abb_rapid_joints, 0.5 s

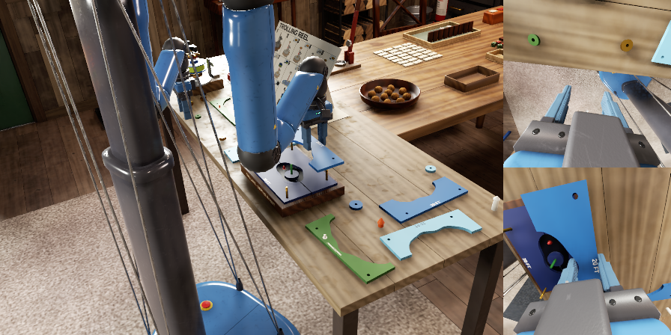R joints -14 -8 119 0 -111 -55, 368 -145 110, 0 -1 -100, 93 -36 0, 40. L joints 33 -16 124 0 -108 -58, 289 351 103, 0 0 -100, -42 -91 0, 59. Torso joints 777. Base. Camera -599 -900 830, 57 61 -54, 69 -72 -8
T_ROB_R: MoveAbsJ [-14.0,-8.0,118.7,-0.3,-110.5,-54.8], vmax, fine, tool0;
T_ROB_R: g_MoveTo 40.0;
T_ROB_L: MoveAbsJ [33.1,-15.9,124.2,0.2,-108.3,-57.8], vmax, fine, tool0;
T_ROB_L: g_MoveTo 58.9;
Set_torso [776.7];
Set_base [0.0,0.0,0.0];

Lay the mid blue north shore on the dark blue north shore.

T_ROB_R: MoveAbsJ [-16.4,-11.4,119.8,0.1,-108.1,-52.9], vmax, fine, tool0;
T_ROB_R: g_MoveTo 30.1;
T_ROB_L: MoveAbsJ [33.2,-16.0,124.2,0.2,-108.3,-57.8], vmax, fine, tool0;
Set_base [0.0,-0.1,0.0];
